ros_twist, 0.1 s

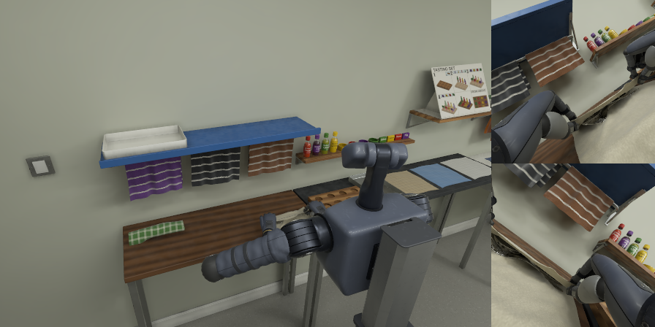R 554 -92 878, 73 10 -67, 67 10 74, 0, tips 13 40 125, 17 50 125, 7 45 63, -10 43 56, -22 42 51. L 532 113 886, 74 -30 -60, -57 19 -80, 0, tips 12 -42 125, 17 -51 126, 6 -45 63, -10 -43 56, -22 -42 51. Base. Camera -568 616 1816, 84 -29 -45, -32 -95 -1

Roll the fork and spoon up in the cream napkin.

right_twist: {linear: {x: 0.000, y: 0.000, z: 0.000}, angular: {x: 0.00, y: 0.00, z: 0.00}}
right_gripper: {position: 0.000}
right_thumb: {thumb_x: 0.000, thumb_y: 0.000, thumb_z: 0.000}
right_index: {index_x: 0.000, index_y: 0.000, index_z: 0.000}
right_middle: {middle_x: 0.000, middle_y: 0.000, middle_z: 0.000}
right_ring: {ring_x: 0.000, ring_y: 0.000, ring_z: 0.000}
right_little: {little_x: 0.000, little_y: 0.000, little_z: 0.000}
left_twist: {linear: {x: 0.000, y: 0.000, z: 0.000}, angular: {x: 0.00, y: 0.00, z: 0.00}}
left_gripper: {position: 0.000}
left_thumb: {thumb_x: 0.000, thumb_y: 0.000, thumb_z: 0.000}
left_index: {index_x: 0.000, index_y: 0.000, index_z: 0.000}
left_middle: {middle_x: 0.000, middle_y: 0.000, middle_z: 0.000}
left_ring: {ring_x: 0.000, ring_y: 0.000, ring_z: 0.000}
left_little: {little_x: 0.000, little_y: 0.000, little_z: 0.000}
cmd_vel: {linear: {x: 0.000, y: 0.000}, angular: {z: 0.00}}
